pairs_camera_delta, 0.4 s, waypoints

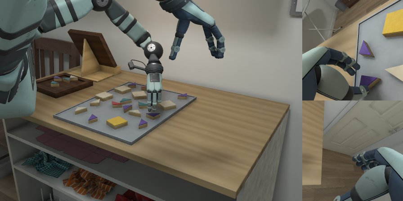R 94 -101 672, -1 92 38, 96 -11 28, 81, tips 13 -10 103, 18 89 104, 3 90 105, -11 90 102. L 1 19 1116, -1 92 38, -7 -38 92, 30, tips 12 -18 104, 20 -61 106, 5 -60 106, -8 -34 56. Base. Camera 499, 0 -92 -38

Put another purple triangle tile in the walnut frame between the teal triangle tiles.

R: position x=-1 y=+0 z=+0 | L: position x=+7 y=+7 z=-5 rotation rx=-0.3 ry=+3.4 rz=+0.8 grip=-1 thumb thumb_x=+0 thumb_y=+0 thumb_z=+0 index index_x=+0 index_y=+0 index_z=+0 middle middle_x=+0 middle_y=+0 middle_z=+0 ring ring_x=+0 ring_y=+0 ring_z=+0 | base forward=+0 left=+0 turn_left=+0.0
